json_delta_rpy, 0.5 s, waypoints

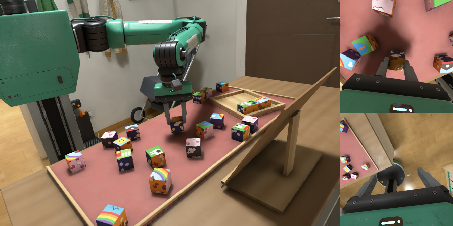R 515 -199 330, 0 0 -100, 0 -100 0, 110. L 476 370 62, 0 0 -100, -49 -87 0, 39. Base. Camera 1077 73 385, -83 38 -41, 46 88 -11

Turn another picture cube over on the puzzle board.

{"right": {"position": {"x": 0.1, "y": -0.1, "z": 0.0}}, "left": {"position": {"x": -18.0, "y": 22.6, "z": 45.6}, "rotation": {"roll": -6.4, "pitch": -11.8, "yaw": 4.7}, "grip": 0.32}}
